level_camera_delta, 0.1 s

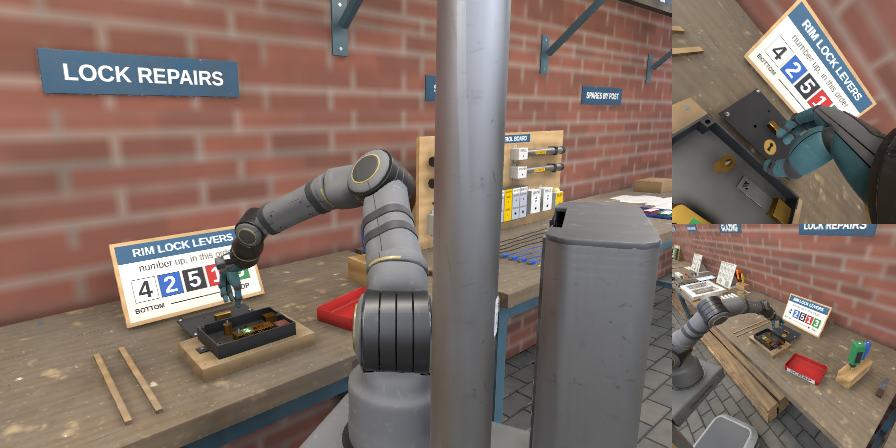R -249 377 999, 0 100 1, -61 -1 79, 34, tips 13 16 104, 20 62 105, 5 63 105. Base. Camera 1352, -1 20 98, 100 3 0

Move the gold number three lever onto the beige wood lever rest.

R539503448499501500499t500500500i500500500m500500500 B500500500
